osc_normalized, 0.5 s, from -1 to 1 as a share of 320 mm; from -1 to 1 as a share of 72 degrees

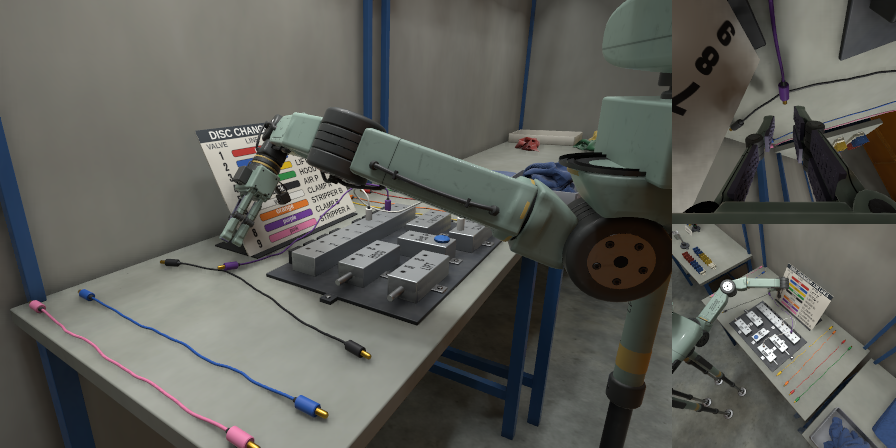R 843 -203 74, 29 60 -75, -75 63 21, 24. Base. Camera 438 567 362, 22 -93 -31, -97 -22 -2

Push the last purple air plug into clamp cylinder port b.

[-0.025, 0.008, -0.125, 0.079, -0.056, 0.024, 0.60, 0.000, 0.000, 0.000]
